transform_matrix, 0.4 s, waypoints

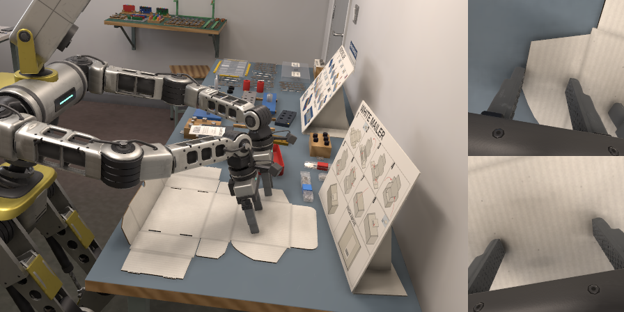R 626 -59 17, 32 0 -95, -1 -100 0, 100. L 649 95 22, 24 -9 -97, 0 -100 9, 47. Base. Camera 653 -1108 677, -8 90 -43, 99 12 7
right matrix: 0.948 -0.007 0.317 0.626 -0.006 -1.000 -0.003 -0.059 0.317 0.001 -0.948 0.017; gripper: 0.100
left matrix: 0.970 -0.002 0.245 0.649 0.020 -0.996 -0.086 0.095 0.244 0.089 -0.966 0.022; gripper: 0.047
base: 0.000 0.000 0.000

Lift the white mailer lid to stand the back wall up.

right matrix: 0.951 -0.013 0.310 0.627 -0.013 -1.000 -0.001 -0.055 0.310 -0.003 -0.951 0.002
left matrix: 0.970 -0.010 0.242 0.649 0.032 -0.985 -0.169 0.079 0.240 0.172 -0.955 0.048; gripper: 0.044
